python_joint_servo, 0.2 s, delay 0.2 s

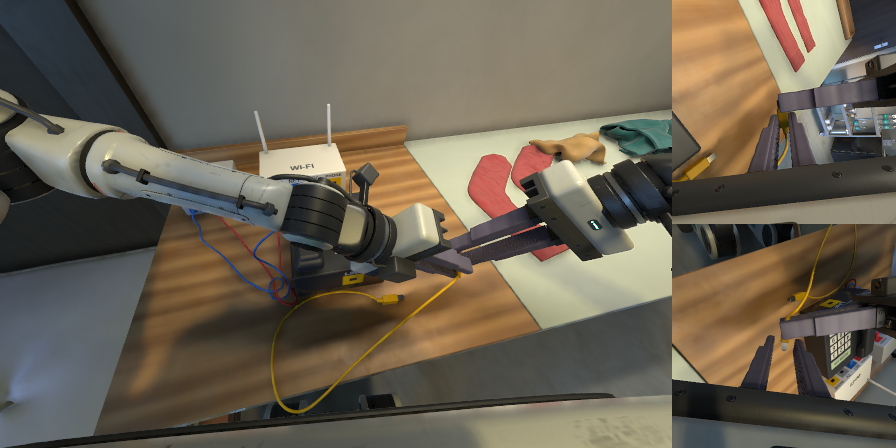R joints 100 92 -93 134 -68 65 -121, 341 -228 103, 19 54 -82, 29 77 57, 29. L joints 96 14 -104 116 60 -23 -67, 317 -210 97, 2 -84 -55, -19 -54 82, 14. Torso joints 258. Base. Head -4 50. Camera 147 -5 423, 64 -5 -77, -7 -100 0
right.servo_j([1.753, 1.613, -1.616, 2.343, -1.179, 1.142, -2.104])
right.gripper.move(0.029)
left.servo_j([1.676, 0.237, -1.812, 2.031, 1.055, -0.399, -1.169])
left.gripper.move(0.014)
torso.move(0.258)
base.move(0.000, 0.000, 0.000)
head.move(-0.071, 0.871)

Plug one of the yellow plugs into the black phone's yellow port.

right.servo_j([1.790, 1.561, -1.545, 2.279, -1.131, 1.247, -1.933])
right.gripper.move(0.060)
left.servo_j([1.749, 0.251, -1.814, 2.086, 1.122, -0.480, -1.139])
left.gripper.move(0.000)
